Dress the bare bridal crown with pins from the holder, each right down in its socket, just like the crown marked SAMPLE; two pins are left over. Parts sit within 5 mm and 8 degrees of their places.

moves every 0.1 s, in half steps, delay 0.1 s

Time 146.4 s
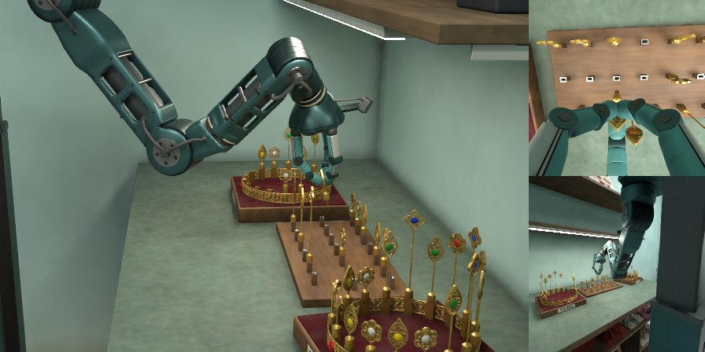C516 R523596577521597507457516411000t500493652i506503652m490505653e457587574

R410508552506492487500
R420514557505488490500
R439518564502486492500
R459520565499484496500
R477518560499484498500
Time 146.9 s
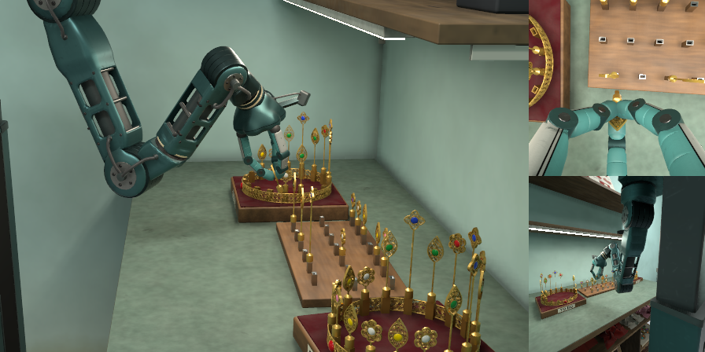C516 R505600593530595511468521408000t500493652i506503652m490505653e439597583

R491514549499486498500
R497508528
hold
hold
hold
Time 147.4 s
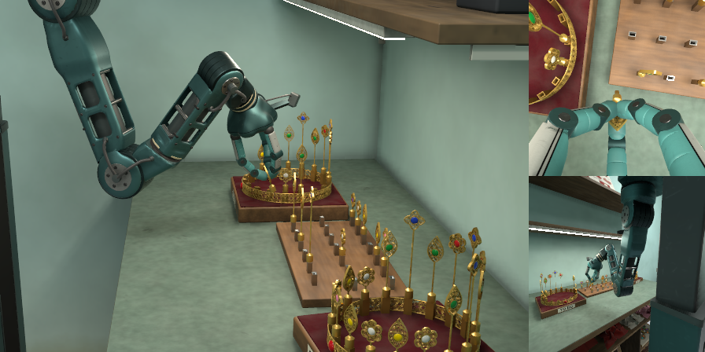C516 R503602600530594513474521406000t500493652i506503652m490505653e436598586

hold
hold
R500492500e500490500
R500478500e500476500
R500462500e500464500
R500452500e504456499
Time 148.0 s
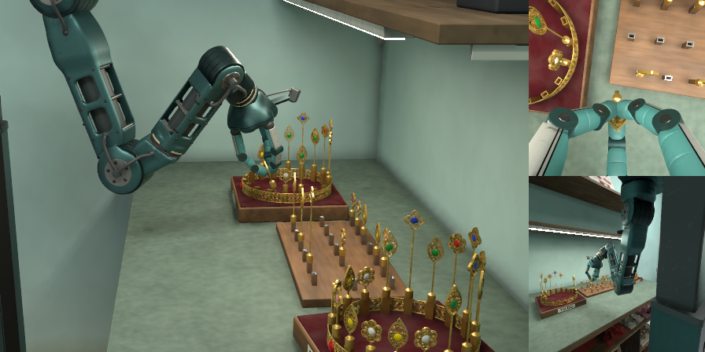C516 R503598600530594513474521406000t500493652i506503652m490505653e437596586

R500446500e508454497
R500452500e504456499
R500456500e502458499
R500458500e500458500
R500458500e500458500
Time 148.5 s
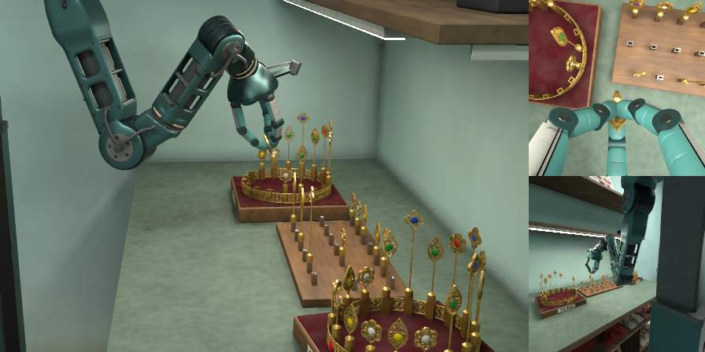C516 R503585599530594513474521406000t500493652i506503652m490505653e438584585

R500462500e498460501
R500464500e498460501
R500462500e498460501
R500462500e498460501
R500472500e489462502
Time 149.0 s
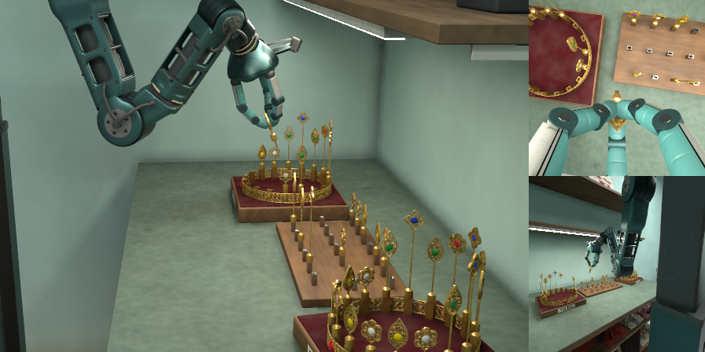C516 R503573599530594513474521406000t500493652i506503652m490505653e438571585

R500486500
hold
hold
Ri483490488
hold
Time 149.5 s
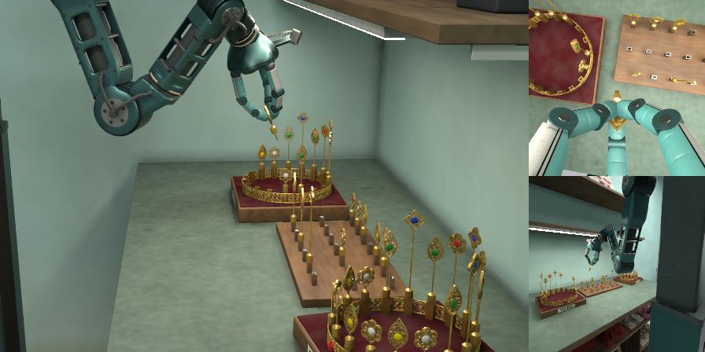C516 R503572599530594513474521406000t500493652i506503652m490505653e436568586

R498500501
R495510515498498504500
R494524535494494509500
R489544560490490514500
R485560579489488519500
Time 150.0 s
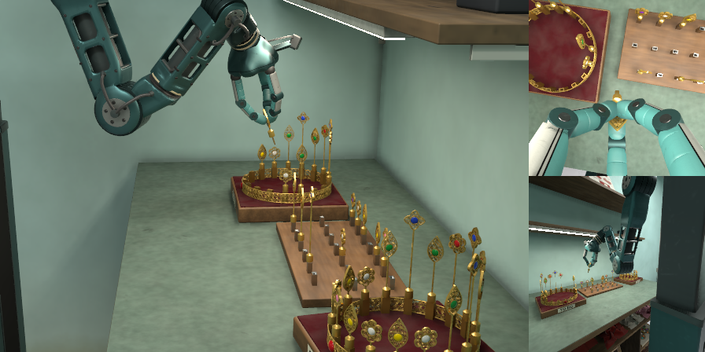C516 R502575604526596511476517404000t500493652i506503652m490505653e436568587

R484566589490486521500
R482566590490486521500
R481566589490486521500
R482566586490488521500
R486554574492490517500
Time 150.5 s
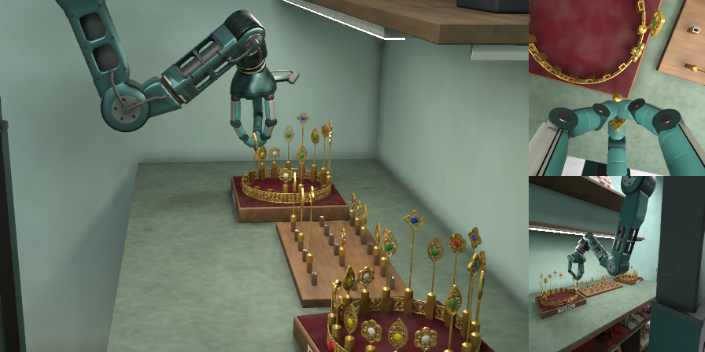C516 R496595630503600501487501401000t500493652i506503652m490505653e436568598

R490538554494490513500
R494522530498494508500
hold
hold
hold
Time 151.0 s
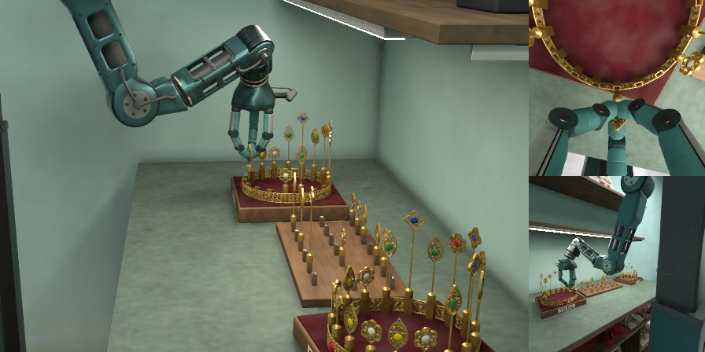C516 R495601638496600498492497400000t500493652i506503652m490505653e438567601

hold
hold
R500502500
R498506501500496500500
R497510499
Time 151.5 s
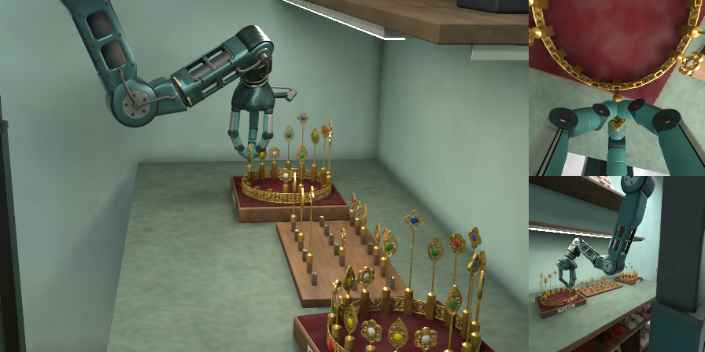C516 R495601638496600498492498400000t500493652i506503652m490505653e437568601

R499510498
R500510500
R500512500
R500512500
R500510500
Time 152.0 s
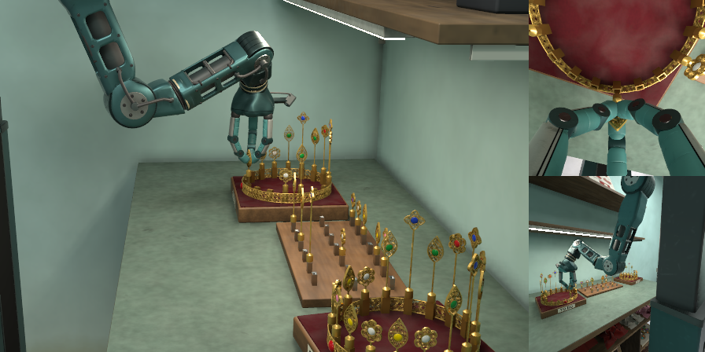C516 R494604638496600498494498400000t500493652i506503652m490505653e437568600

R500510500
R500512500
R500512500
R500512500
R500508500
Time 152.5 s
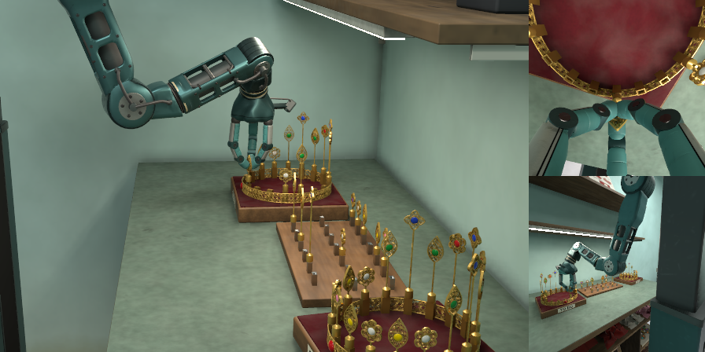C516 R495607638496600498493498400000t500493652i506503652m490505653e436568600

R500504500
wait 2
Rt500510494i485491490m516491490
Rt500502497i494496494m508495494
Rt500493500i505503499m498501499
Rt500489501i510506500m494504500
Rt500488502i511506501m493504500
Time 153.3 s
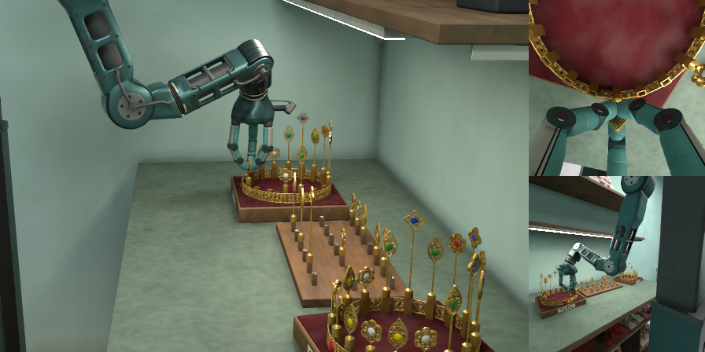C516 R494608638496600498493498400002t500491651i507504651m490506652e436568600

Rt500492501i509505501
Rt500498500i504502501m497502500
Ri500500501m500500501
R500490500i499499500
R500472500m501500500
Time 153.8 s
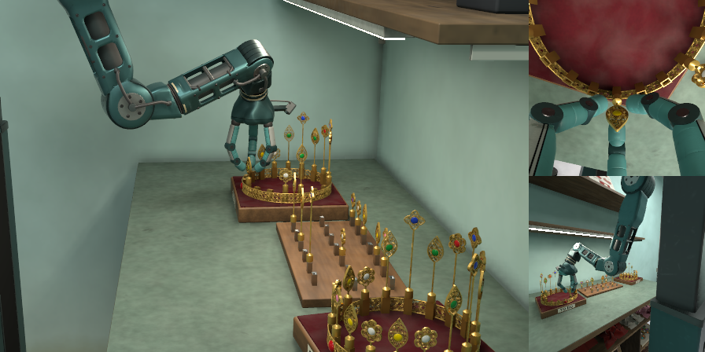C516 R495608638496600498493498400022t500481652i517510653m483510652e436568600

R501452497502500499500
R502440496507504500500
R510442482513508501500
R521452455518514502500
R532464429524518504500
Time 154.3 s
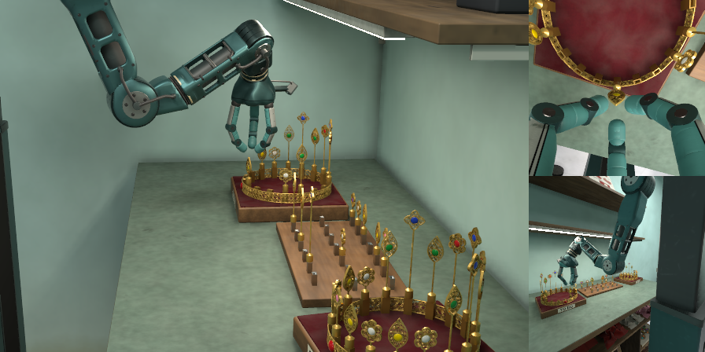C516 R495596636497600503491503400020t500481652i516509652m484509652e438567600

R544478409529520505500
R550490398530522506500
R552500397530522506500
R550506398529522507500
R548510402526520507500
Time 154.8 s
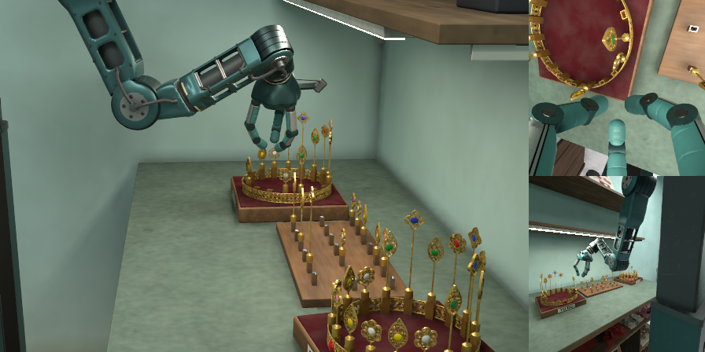C516 R507591613495595530472528408020t500481652i516509652m484509652e444566587

R544512414523518506500
R533512433518514505500
R521508455511510502500
R510504482506504501500
hold
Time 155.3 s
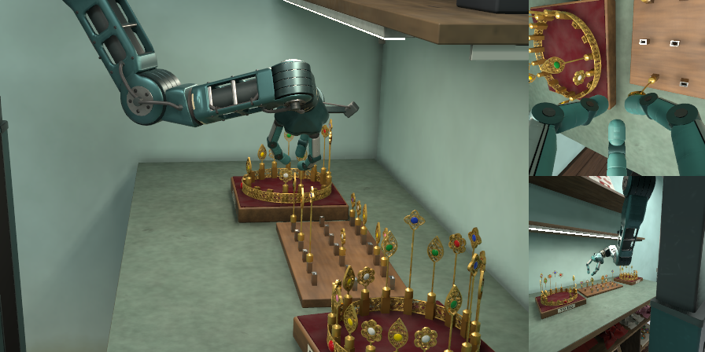C516 R517593593496587550457543421020t500481652i516509652m484509652e451561575

hold
R498500501
R498512501
R497534502498500501500
R497550502t500505500i496498500m504498500
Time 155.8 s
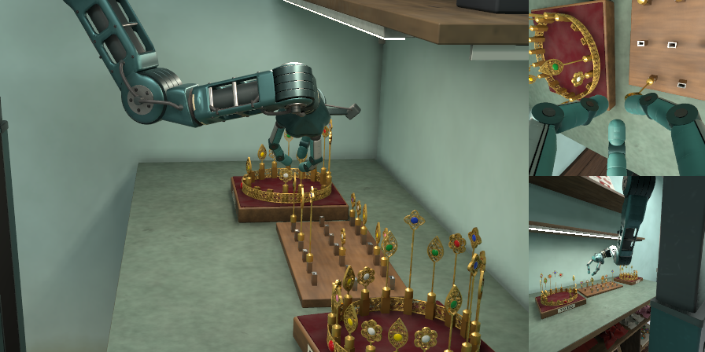C516 R517594593496586550457544421020t500481652i516509652m484509652e451560575

R499548503
R501534502t500505500i496498500m504498500
R500516500t500505500i496498500m504497500
Rt500505500i496498500m504498500
Rt500505500i496498500m504498500
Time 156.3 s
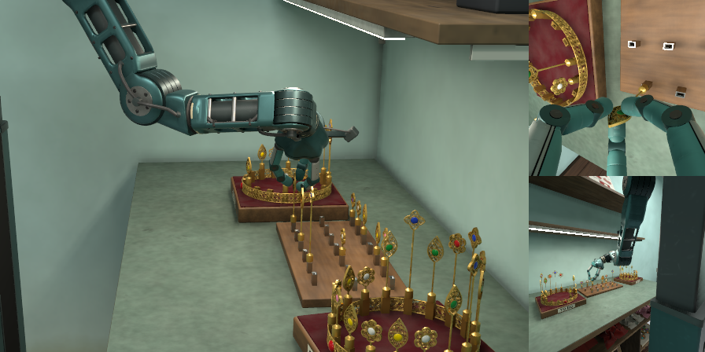C516 R517604593496587550456543421009t500488652i511507652m489507653e450561575

R500500500t500505500i495497500m501500500
Rt500499500i495497500
Ri495497499
Rt500504498i496498497m506496497
R500492500t500510495i491495493m512493493
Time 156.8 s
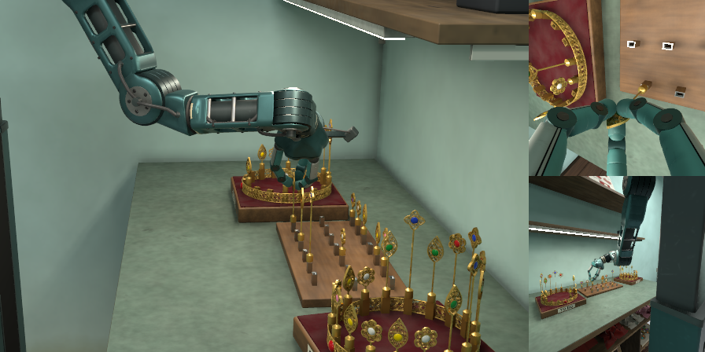C516 R517604593496587550456543421005t500490653i507504653m489507653e450561575

R500474500t500515493i486492489m518490489
R503458505497504499500i485491489m518490488
R510450520496512501500m518490489
R517452537497520502500
R524460551498526504500
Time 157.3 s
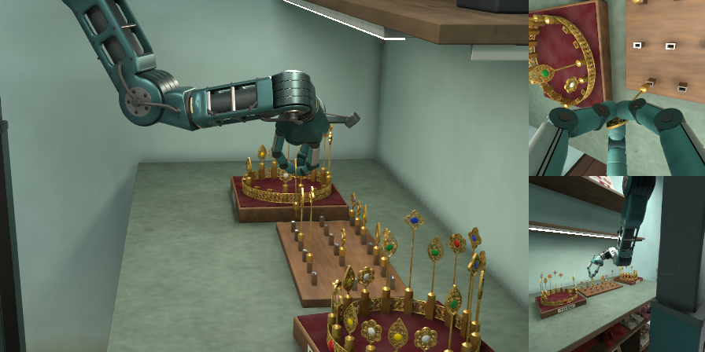C516 R518595596498588548452541423000t500493652i506503651m490506652e449562578

R532468563498532501500
R534476571500536500500
R536484577500538500500
R537492579502538499500
R533500576504536499500
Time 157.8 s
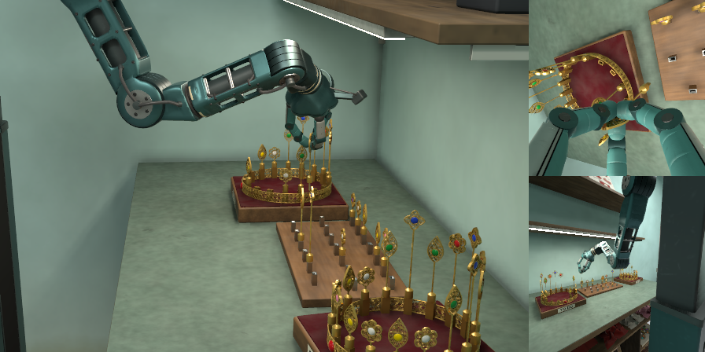C516 R526588612510588546431539439000t500493652i506503651m490506652e447564585

R529504574504534499500
R525508565503530498500
R519510555503524498500
R512510537503518498500
hold
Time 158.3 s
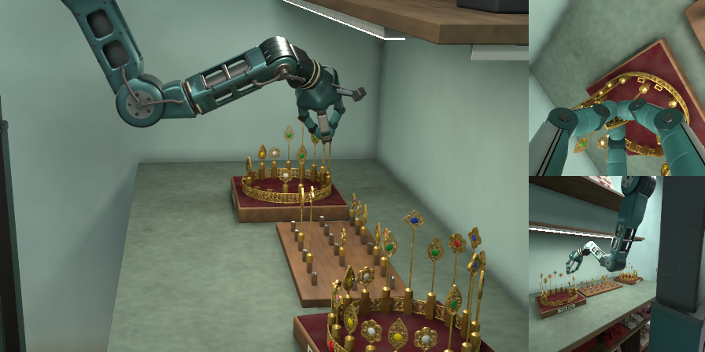C516 R534590630523587543417541462000t500493652i506503651m490506652e443566594

R499502503
hold
R500500500
R500500500502500499500
R499504503503500501500
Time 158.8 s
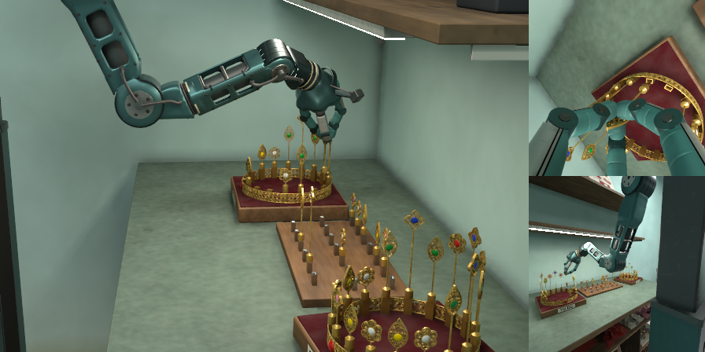C516 R535590632526586543416542466000t500493652i506503651m490506652e442566595

R498508504503500501500
R499510503
R500512500
R500512500
R500512500
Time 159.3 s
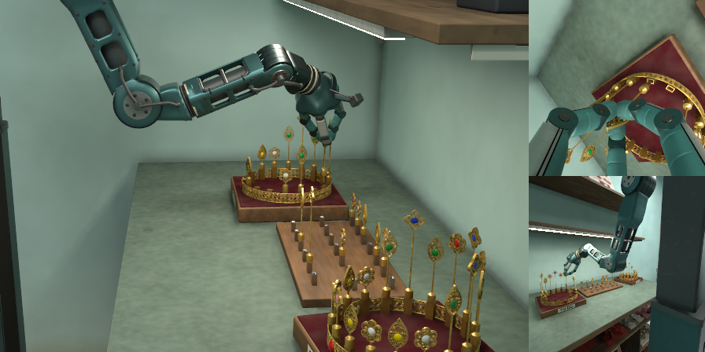C516 R535593633526586545416543467000t500493652i506503651m490506652e441567595

R500510500
R500510500
R500512500
R500512500
R500510500
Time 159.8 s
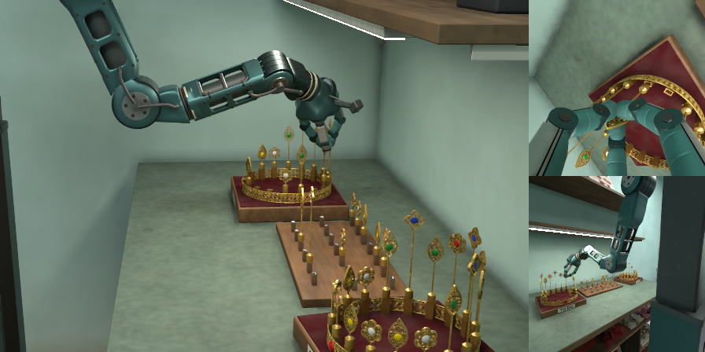C516 R535596633526586545416543467000t500493652i506503651m490506652e441567595

R500510500
R500512500
R500508500
hold
hold
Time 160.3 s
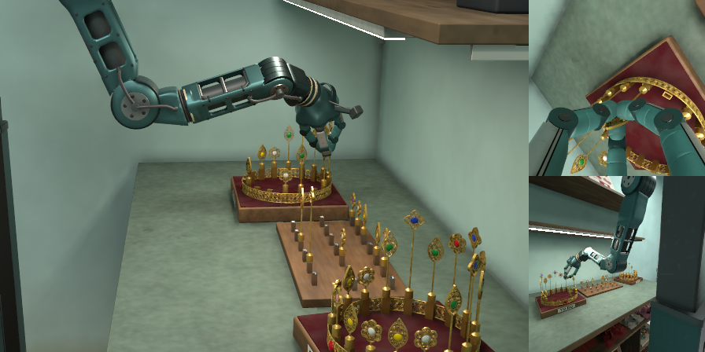C516 R535598633526586545416543467000t500493652i506503651m490506652e441567595

hold
Rt500509495i489494493m514492492
Rt500499498i499499497m505497496
Rt500491500i508505500m496502499
Rt500489501i510506501m494504500
Rt500489502i511506503m493504501
Rt500494501i507504502m495503501
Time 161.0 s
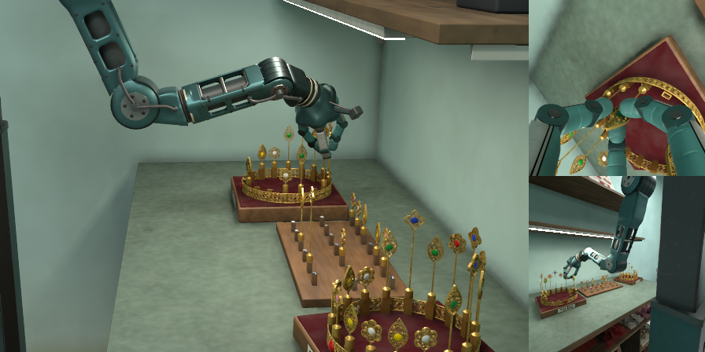C516 R535598633526586545416543467017t500483652i514508652m485508652e441567595

R500500500t500499500i502501501m498501500
hold
R500486500
R500464500
R501448502
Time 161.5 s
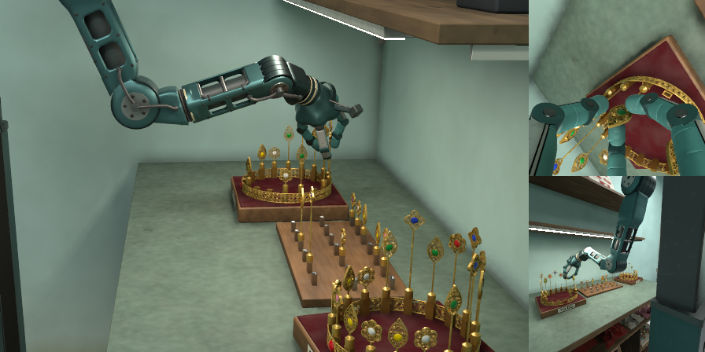C516 R535596633526586545416543467021t500481652i516509653m484509652e441567595

R501442502499502503500
R499446484499504506500
R499456458497506507500
R501472428494508509500
R501486406493508512500
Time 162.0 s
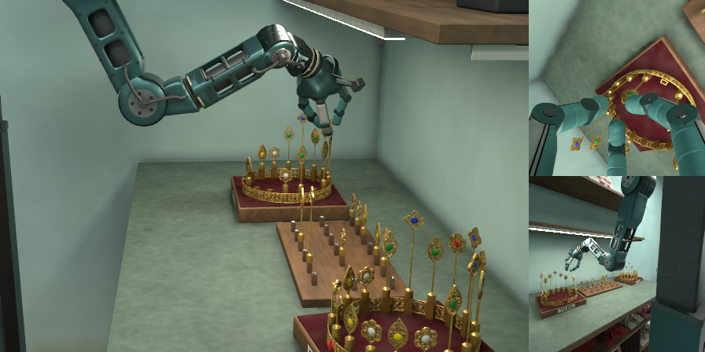C516 R535583627524587542413539469021t500481652i516509653m484509652e444565594

R499498393492510513500
R500506390490512514500
R500512390488514515500
R498518391488514515500
R498520391488514515500
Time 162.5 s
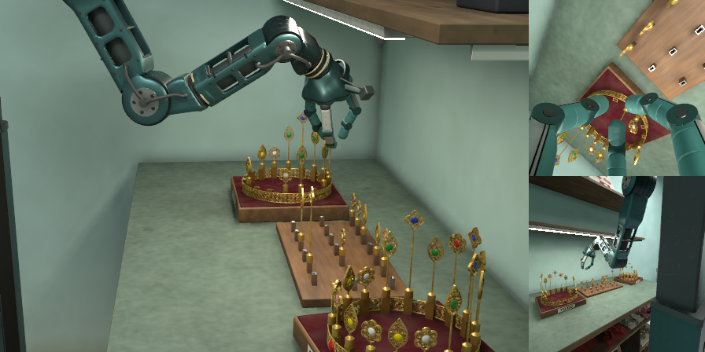C516 R535584598517593532406526476021t500481652i516509653m484509652e449563586

R498522391487514516500
R500524390487514516500
R501524392488512515500
R500524395488510515500
R501522399490510514500
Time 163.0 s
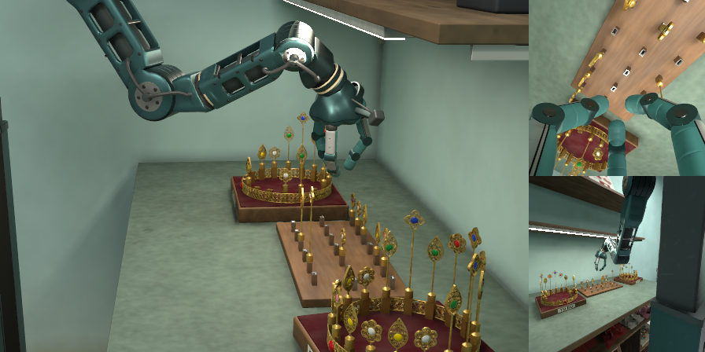C516 R534591565505598520401508487021t500481652i516509653m484509652e455558574

R502518415490508511500
R502514437491506508500
R500508464494504506500
R500502486
hold
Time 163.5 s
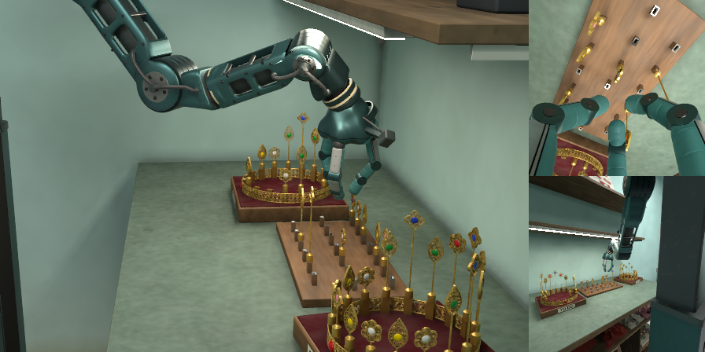C516 R534594551499599515400500492021t500481652i516509653m484509652e459554569

hold
R501532504
R501566504497500499500
R501580504
R501576502t500503500i497498500m502499500
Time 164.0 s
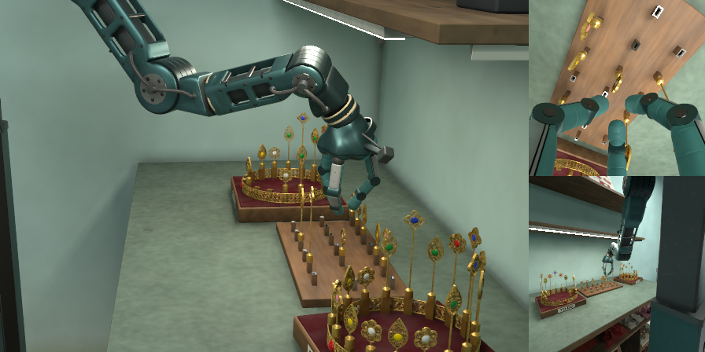C516 R534606551499599513400500492021t500481652i516509653m484509652e458555570

R501558502t500505500i495497500m504498500
R498538501t500505500
R500518500t500505500i495497499m504498500
Rt500505500i495497499m504498500
R500500500t500505500i495497500m504498500
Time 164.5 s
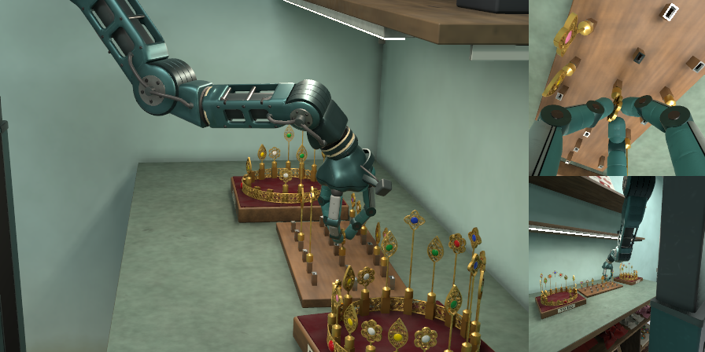C516 R534615551499599513400500492009t500488653i510506652m488507652e457555570

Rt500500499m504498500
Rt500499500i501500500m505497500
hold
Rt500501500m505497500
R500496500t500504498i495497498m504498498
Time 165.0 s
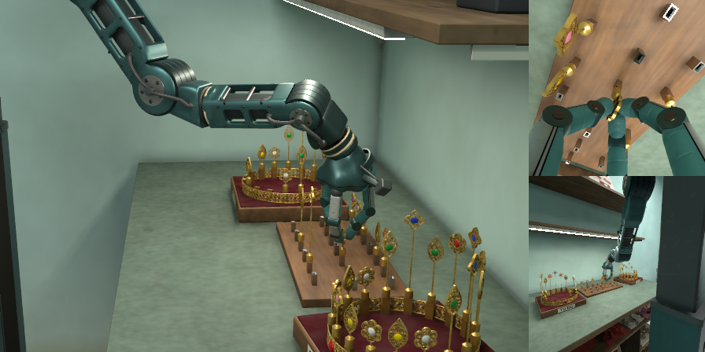C516 R534615551499599513400500492005t500487653i510506653m492504653e457555570

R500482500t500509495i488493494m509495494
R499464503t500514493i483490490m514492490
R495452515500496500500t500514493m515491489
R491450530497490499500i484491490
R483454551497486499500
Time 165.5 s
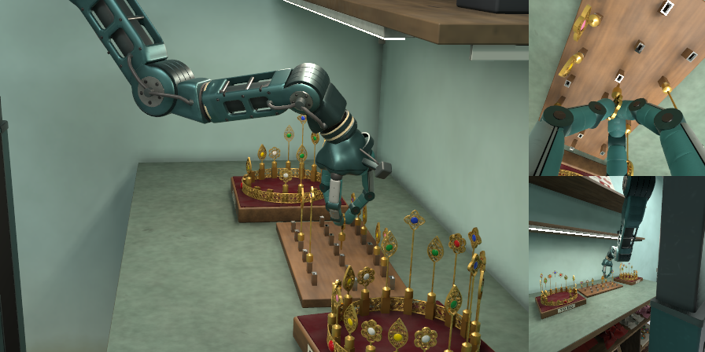C516 R533607553499599513401501489000t500489652i506503651m494503652e457556571

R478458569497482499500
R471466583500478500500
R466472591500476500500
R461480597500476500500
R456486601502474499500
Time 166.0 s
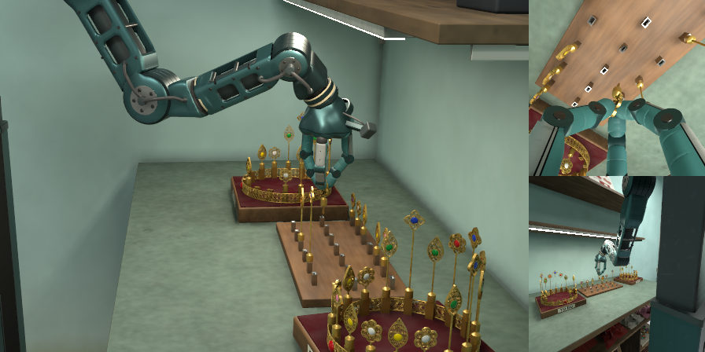C516 R526597574498599510404501471000t500489652i506503651m494503652e451561579

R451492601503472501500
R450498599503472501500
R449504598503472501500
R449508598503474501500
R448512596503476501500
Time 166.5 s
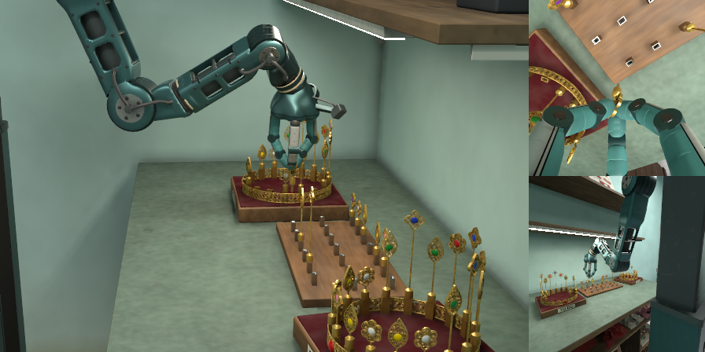C516 R513596601496599511415502448000t500489652i506503651m494503652e441567589

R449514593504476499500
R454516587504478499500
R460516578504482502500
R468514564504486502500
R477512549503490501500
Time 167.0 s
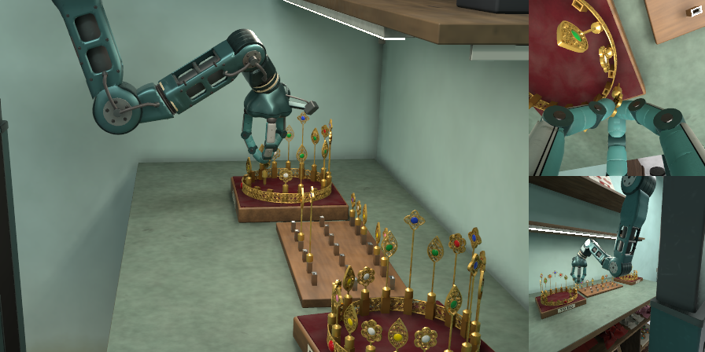C516 R500600624494599512427503432000t500489652i506503651m494503652e432570595

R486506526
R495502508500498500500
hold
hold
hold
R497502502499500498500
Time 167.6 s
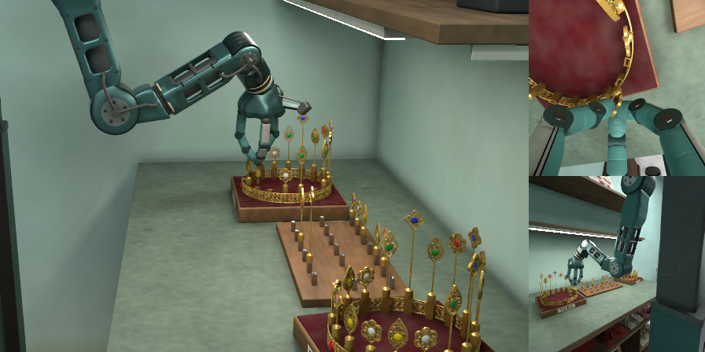C516 R498602629493599512429504429000t500489652i506503651m494503652e430570596

R493506504496498498500
R495510503496498498500
R498510501
R498512501
R500512500
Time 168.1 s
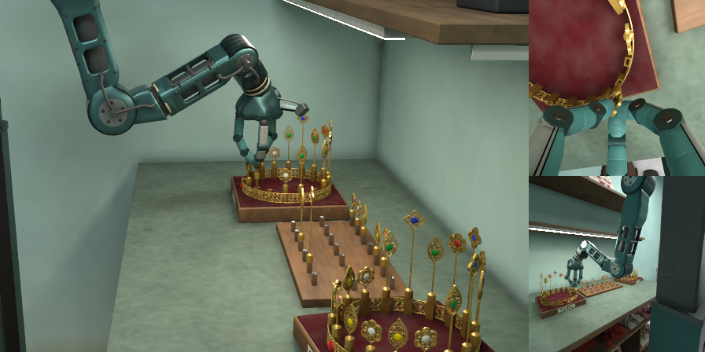C516 R497603630495599510430503429000t500489652i506503651m494503652e428570596

R500510500
R500510500
R500512500
R500512500
R500512500
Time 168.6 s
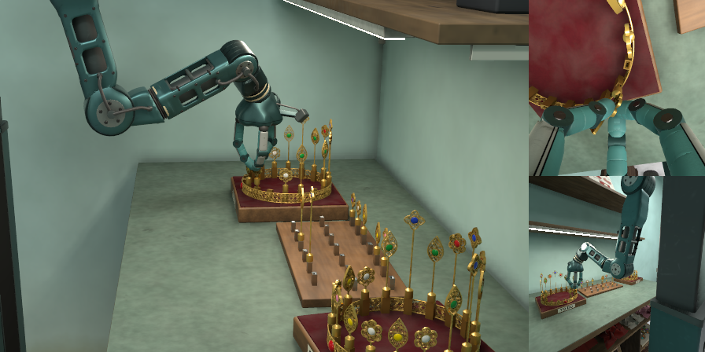C516 R497606630494599510430503429000t500489652i506503651m494503652e427571596

R500512500
R500510500
R497510499498500501500
R500500500
hold
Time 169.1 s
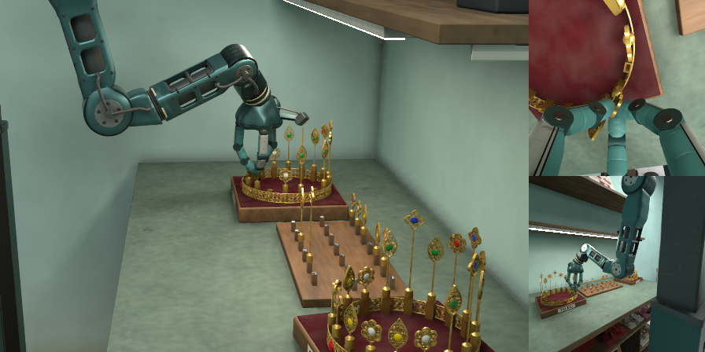C516 R497608630495599510430504429000t500489652i506503651m494503651e427571596

R501502502500500500500
hold
hold
hold
Rt500507497i492496496m507496496
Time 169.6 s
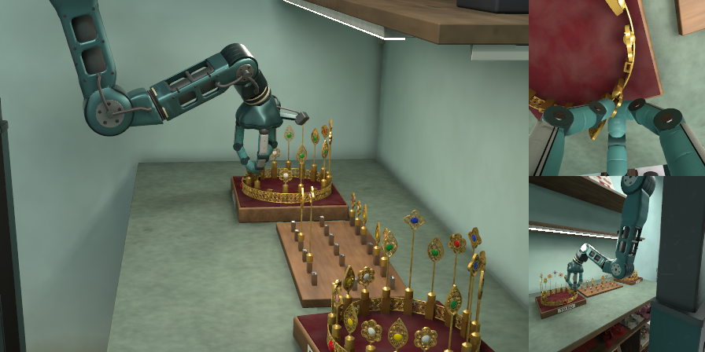C516 R497608630495599510430504429000t500489652i506503651m494503651e427571596

R500502500t500501500i499500500m501500500
Rt500499500i501500500m499500500
Rt500498500i501501500m499501500
Rt500498499i502501499m498501499
R500500500t500498499i502501499m498501499
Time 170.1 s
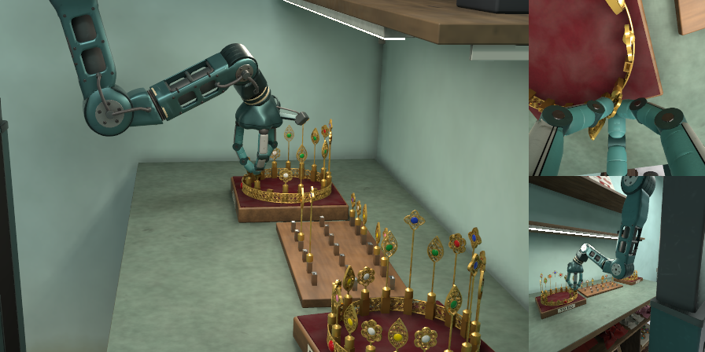C516 R497608630495599510430503429004t500487653i507504652m493504652e427571596

Rt500493499i507504500m493504500
Rt500494500i507504501m493504501
Rt500497500i506504501
Rm496502501
R500492500
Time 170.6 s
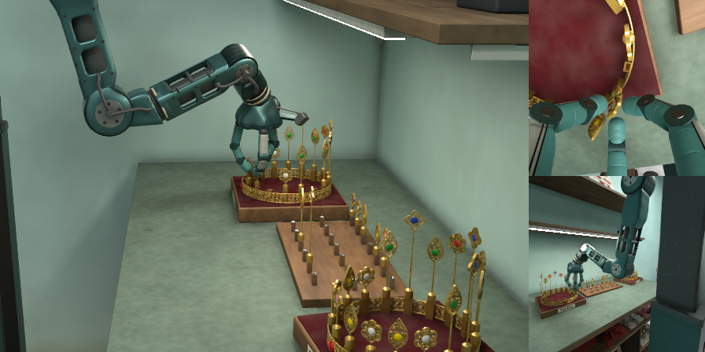C516 R497608630495599510430503429018t500480652i514508652m486508652e427571596

R500476500
R502464499500502500500
R503456498498506501500
R509456485497510499500
R520462465499512498500
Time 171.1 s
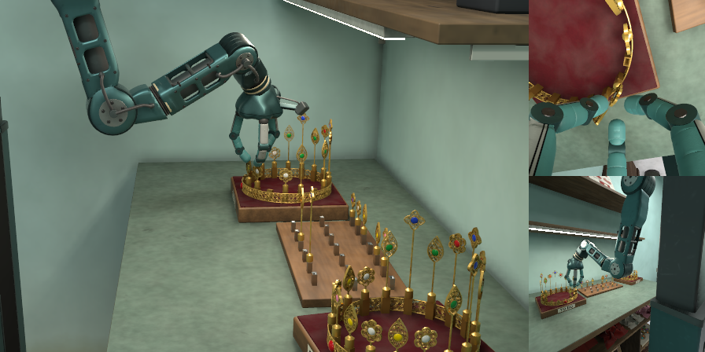C516 R498600629495599509428503431020t500481652i516509652m484509653e430570596

R534470442499516498500
R546476424496518498500
R556484413496520498500
R564492411496522498500
R565498410496524498500
